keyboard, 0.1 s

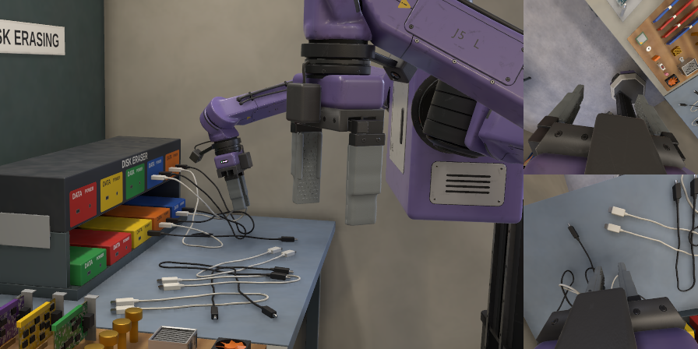R -40 326 1612, 26 96 -6, -24 0 -97, 28. L 72 132 674, 0 100 0, -42 0 91, 94. Base. Camera 1292, 0 16 99, 100 -2 0

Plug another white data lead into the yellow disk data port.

R> d9 f4 s4 q8
